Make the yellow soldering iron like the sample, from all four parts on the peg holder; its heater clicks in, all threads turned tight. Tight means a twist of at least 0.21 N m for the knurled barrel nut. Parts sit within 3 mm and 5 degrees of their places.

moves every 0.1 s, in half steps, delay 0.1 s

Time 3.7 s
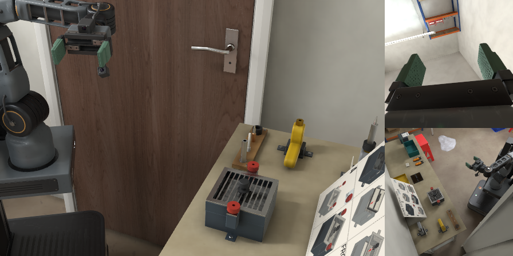C531 R437594478489513401599499489094e360590549

hold
B502500497
B508500489
B516500476
B524499464
B531499453
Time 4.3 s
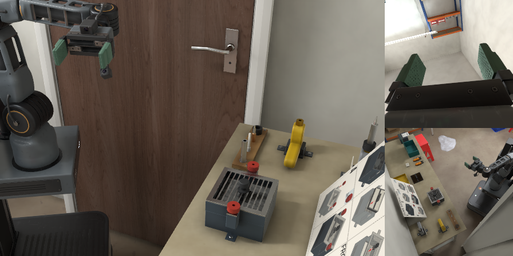C531 R438594474483513402599499483094e366590549

R500500497 B538498444
B543497436
B548497429
R500500500 B552496426
B554496422
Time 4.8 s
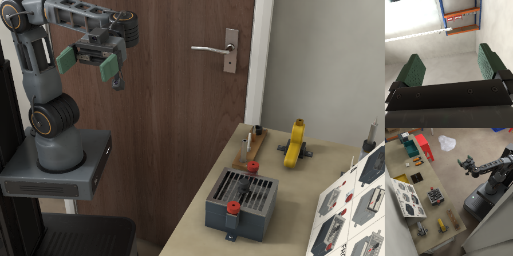C531 R442593461463513408593499463094e385590549

B555496419
B555496421
B554496421
B552496425
B548497431
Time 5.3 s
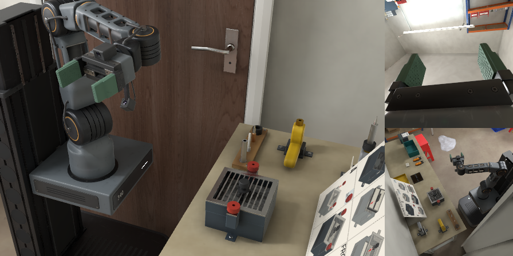C531 R444594441438513423578499437094e414590542

B543497439
B537498447
B531498456
B523499468
B515499479
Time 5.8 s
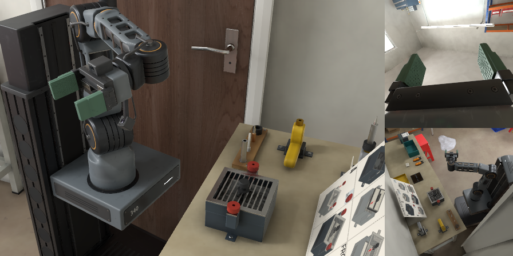C531 R441594427424513437564499423094e434590532

R500500503 B507499491
R501500502
hold
hold
R526512499498492487460 B500500500
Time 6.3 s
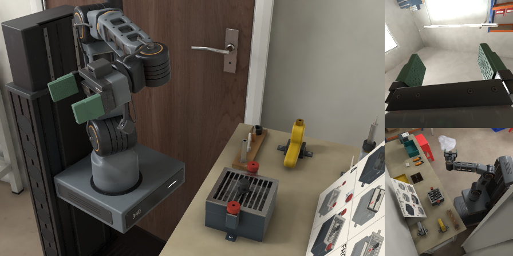C531 R441594425422513439562499421094e438590529

R553526499498484472460
R586540503497478458460
R607552510498474445500
R620556521501474438460
R619554534505476438462
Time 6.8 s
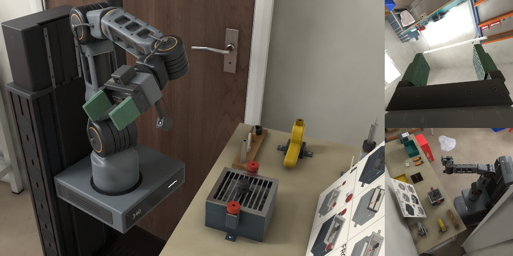C531 R464604427446538425570471435069e435590528

R616554543509480440500
R613554553513484442500
R610552562517488444500
R606550570520490445500
R597552579524492447500
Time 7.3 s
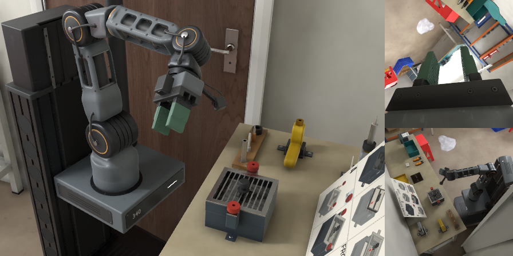C531 R491617440480563425558446439040e433591527

R591552585526496450500
R586550591530498452500
R581550597532500455500
R573548603534502459500
R566548608537504462500
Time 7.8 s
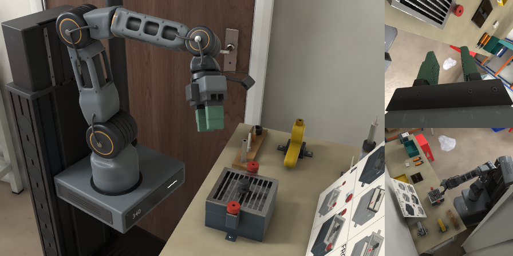C531 R514630463513581443534442426040e429591525

R559548612541506464500
R552546615542508466500
R544544618544510469500
R538544623546510475500
R531542625548512478500
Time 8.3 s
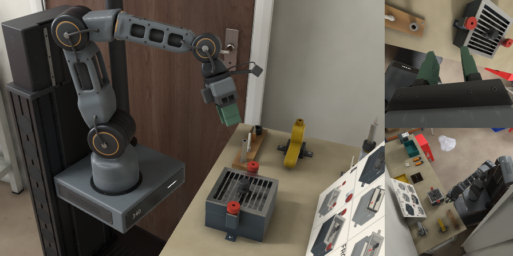C531 R528642493536589472514466407040e426591521

R522540622548512481500
R513532601541512486500
R506522574533508491500
R503512539519504496500
R500504514
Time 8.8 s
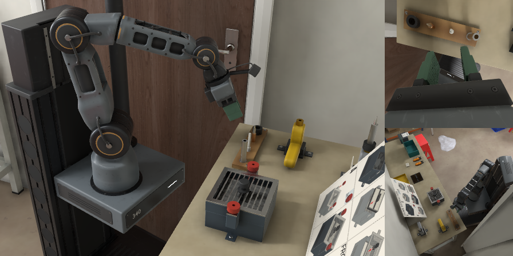C531 R532650519546589500502499400040e425592518

hold
hold
R508512494
R519524492
R531538485502500499500
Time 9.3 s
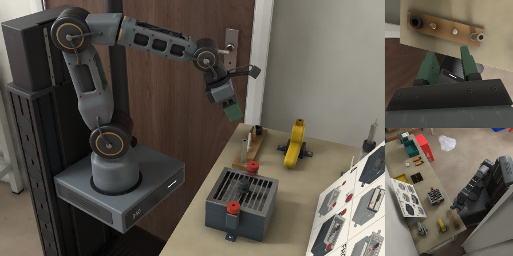C531 R533652519546589501502500400040e426591518

R537548484500502497500
R538554485
R535552490499500498479
R530546494
R523540498
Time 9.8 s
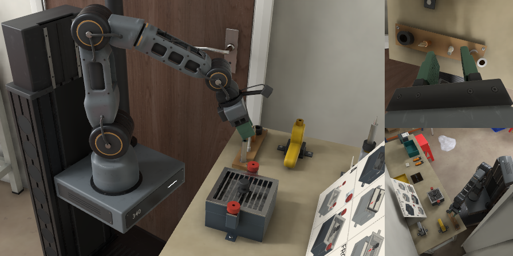C531 R543665516547588501501500400040e441589518

R517530500
R512522499
R507512500
hold
hold
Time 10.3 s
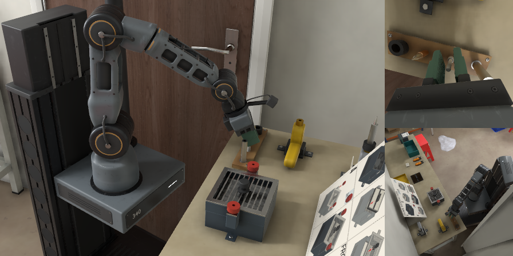C531 R546671516547588501501500400019e446589518

R500500500500500500481
hold
hold
hold
hold
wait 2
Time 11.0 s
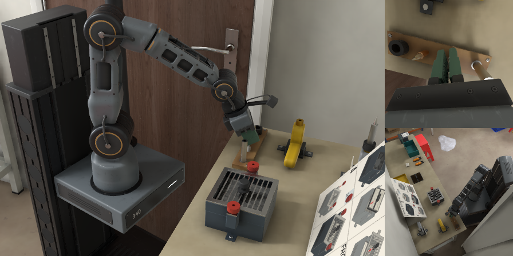C531 R546671516547588501501500400006e446589518

hold
R499482498
R500464500
R506446501
R514436502
R524420503
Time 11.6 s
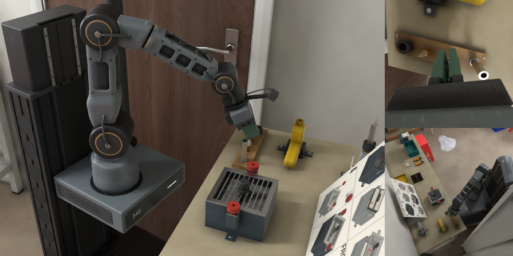C531 R546664516548588501501500400006e444589518

R535410505
R552412508
R569424508
R587448509
R599474511
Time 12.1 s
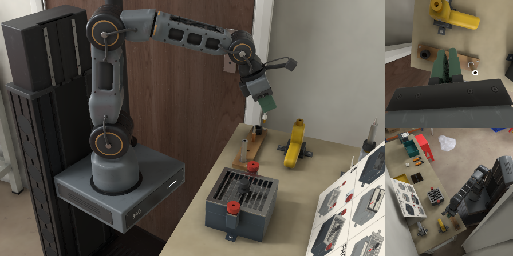C531 R557642517547588501501500400006e450589518

R597494513
R586502511
R560510509
R533518506
R514512502
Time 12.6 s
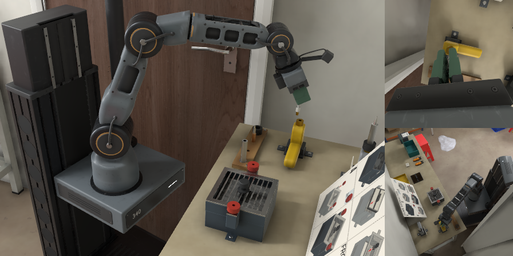C531 R580640520547588501501500400006e471594519

hold
R500500500
hold
hold
R500508500
R500516500
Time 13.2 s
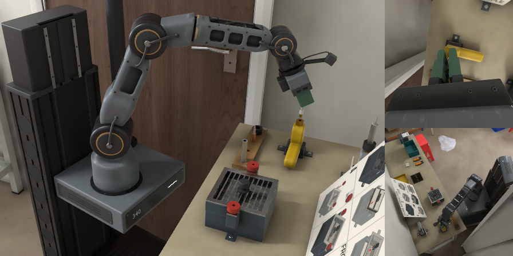C531 R581641520548588501501500400006e473595519

R500518500
R500516500
R500518500
R500520500
R500526500
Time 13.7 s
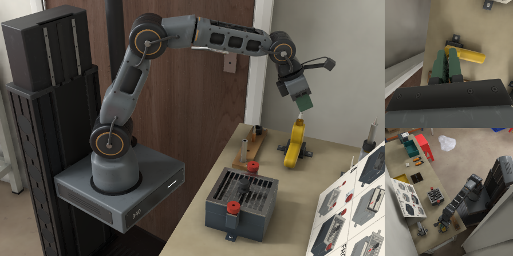C531 R581646520548588501501500400006e473595519

R500528500
hold
hold
R500512500
R500506500
R500502500
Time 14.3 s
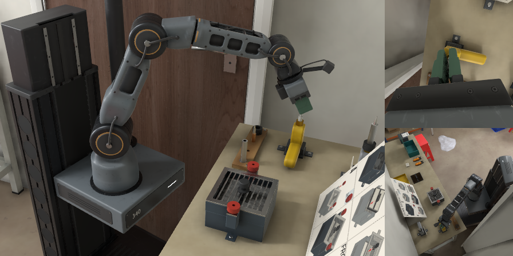C531 R581647521549587501501500400006e473595519

R500498500
hold
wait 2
R500500500500500500513
hold
hold
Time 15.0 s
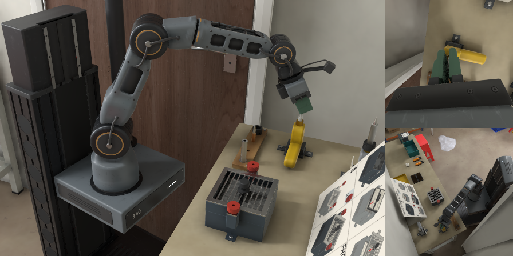C531 R582647521548588501501500400006e473595519

hold
hold
hold
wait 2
R490484500500500500521
R477468499
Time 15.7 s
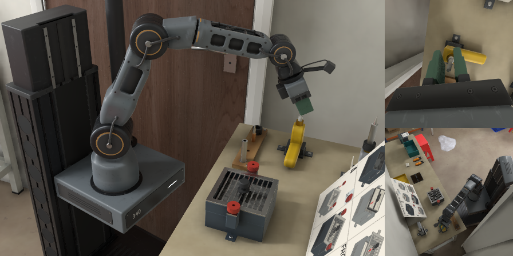C531 R581646521547588501501500400019e473595519

R452466505502498499500
R429482511
R413512519499498498500
R408540523499496498500
R407558524500496497500
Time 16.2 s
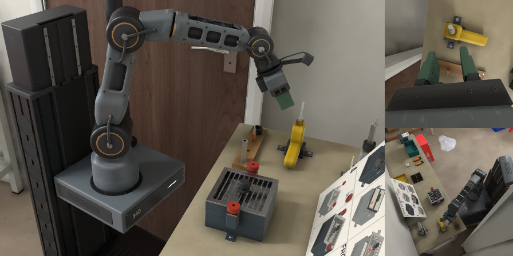C531 R563646524549587502503500400040e455590519

R410560522500496497496
R428564519500496497500
R449564514
R473558507
R487544502500498500500
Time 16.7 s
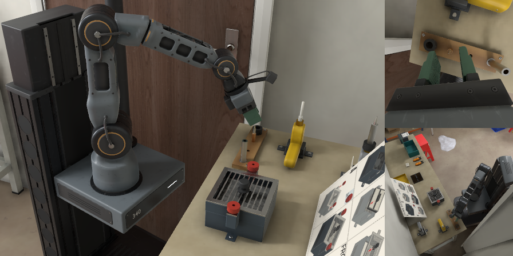C531 R546662528551586503506500400036e442589518

R496526501
hold
hold
hold
R507510500
R516524501500500500488
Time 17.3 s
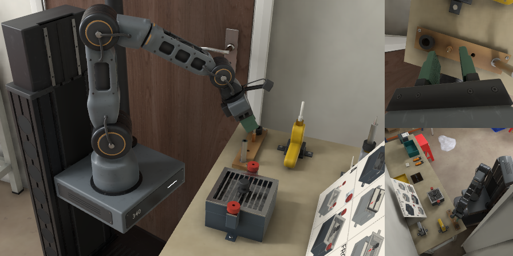C531 R546665528551586504507500400036e443589518

R520532501
R520532501
R517528500
R513522501
R506512501
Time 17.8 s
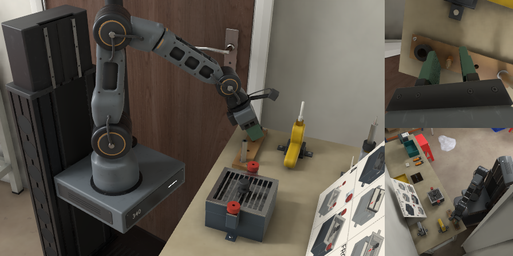C531 R551673529551586504507500400036e451590519

hold
hold
R500500500499500498476
hold
R500500500500500500500
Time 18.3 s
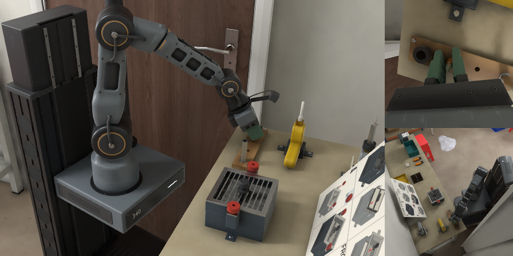C531 R551674529552586503507500400012e452590519

hold
hold
hold
R500484500
R500466500
R500452500
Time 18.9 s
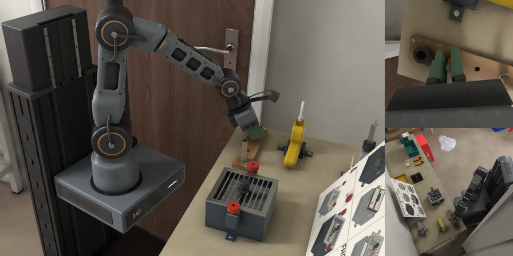C531 R551673529551586503507500400011e451590519

R504444499
R510430498
R518416495500502500500
R523406494
R526402492500502500500
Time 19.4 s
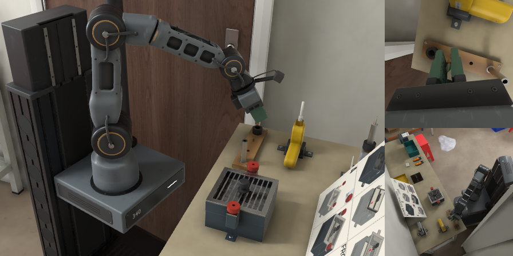C531 R553656528551586503506500400011e447589518

R535404490500502500500
R548414485500504500500
R569438480
R584462477500504500500
R586484476
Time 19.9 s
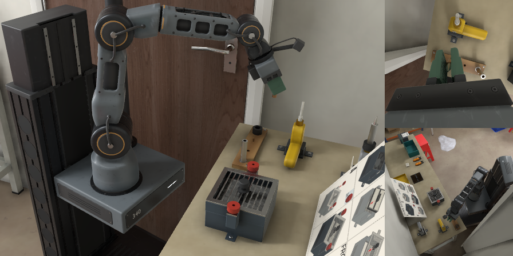C531 R564633525551586502504500400011e454590519

R577498478500502497500
R553510485500502497500
R531518493
R510512498
R503504498
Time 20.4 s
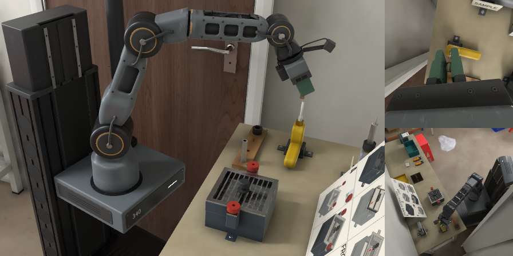C531 R581633520551586501502500400011e470594519

hold
hold
hold
R500506503
R502514503
R501516502
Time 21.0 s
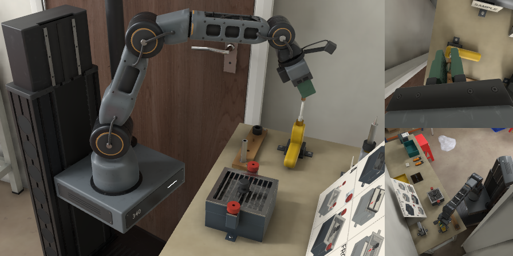C531 R581634520551586501502500400011e471594519

R500516500
R500520500
R500528500
R500526500
R500518500
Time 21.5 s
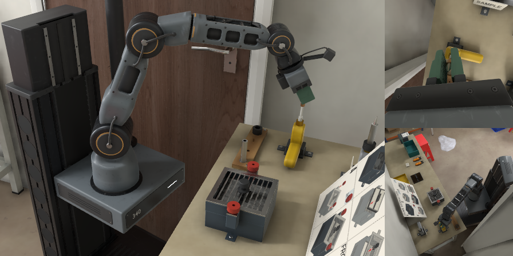C531 R581640521551586501502500400011e471594519

R500510500
hold
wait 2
R500502500500500500513
hold
hold
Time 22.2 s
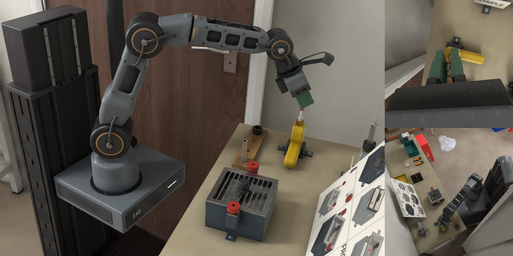C531 R581642521552586501502500400011e471594519

hold
hold
hold
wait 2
R490484500500500500516
R477470499
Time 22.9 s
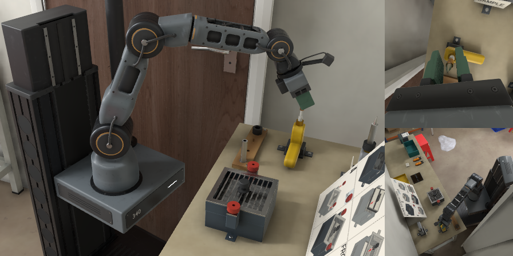C531 R581642521552586501502500400024e471594519

R451464490500502500500
R430472481500504500500
R414498472500508500500
R409526464500510503500
R408542460500510503500
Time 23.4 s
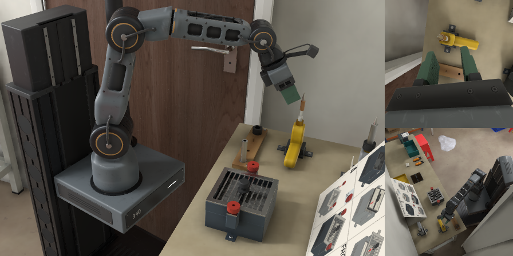C531 R565637516552586499498500400040e453590518

R406544461500510503500
R405546462500510503500
R410548463500510503500
R427554469501510502500
R448558478501510502500
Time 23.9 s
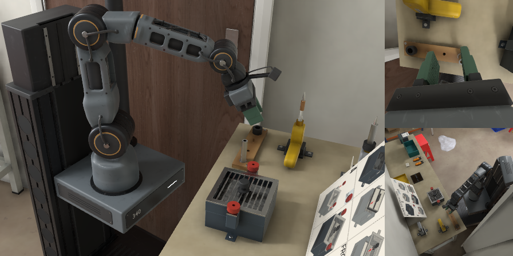C531 R543648507550586495490500401040e435590519

R471554486
R487542495498504501500
R496524498
hold
hold
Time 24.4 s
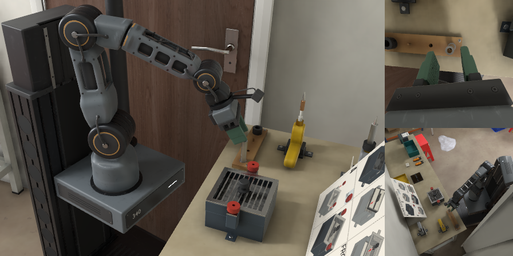C531 R536660504550586492484500401040e431590520

hold
R506510498
R514524495501500502488
R518532495
R519532496
R517528496
